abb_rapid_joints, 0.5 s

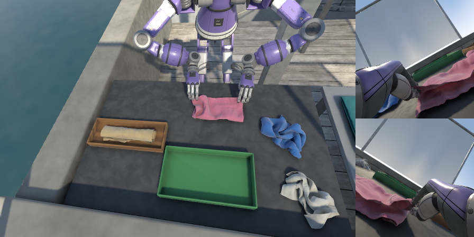R joints 90 49 -111 126 -32 -85 112, 500 -129 848, 66 3 -75, 75 -5 66, 0, tips 16 45 122, 22 56 125, 4 54 124, -12 51 122. L joints 95 48 -115 121 -35 -73 119, 517 100 843, 65 -18 -74, -75 5 -66, 0, tips 13 -42 125, 22 -49 125, 4 -50 125, -13 -47 122. Torso joints 397. Base. Camera 1119 -97 1647, -52 -13 -85, -7 99 -11
T_ROB_R: MoveAbsJ [89.8,48.6,-110.6,125.9,-32.4,-85.3,112.4], vmax, fine, tool0;
T_ROB_R: g_MoveTo 0.0;
T_ROB_R: Set_thumb [15.7,44.9,122.0];
T_ROB_R: Set_index [21.9,56.1,125.0];
T_ROB_R: Set_middle [3.7,53.6,123.8];
T_ROB_R: Set_ring [-12.4,51.1,121.6];
T_ROB_L: MoveAbsJ [94.8,48.0,-114.8,121.4,-34.8,-72.8,118.9], vmax, fine, tool0;
T_ROB_L: g_MoveTo 0.0;
T_ROB_L: Set_thumb [13.2,-41.6,124.7];
T_ROB_L: Set_index [22.0,-49.4,125.4];
T_ROB_L: Set_middle [4.3,-50.5,125.1];
T_ROB_L: Set_ring [-12.7,-46.9,121.6];
Set_torso [397.2];
Set_base [0.0,0.0,0.0];

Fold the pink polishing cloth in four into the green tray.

T_ROB_R: MoveAbsJ [84.1,45.8,-112.2,124.2,-40.7,-91.6,113.8], vmax, fine, tool0;
T_ROB_R: Set_thumb [17.5,60.0,115.1];
T_ROB_R: Set_index [20.4,44.3,120.4];
T_ROB_R: Set_middle [4.4,50.5,122.2];
T_ROB_L: MoveAbsJ [91.1,49.0,-116.2,119.2,-43.3,-73.1,122.3], vmax, fine, tool0;
T_ROB_L: Set_thumb [17.8,-67.4,113.6];
T_ROB_L: Set_index [19.3,-34.5,118.9];
T_ROB_L: Set_middle [4.8,-43.3,121.5];
Set_base [-0.1,-0.1,0.0];
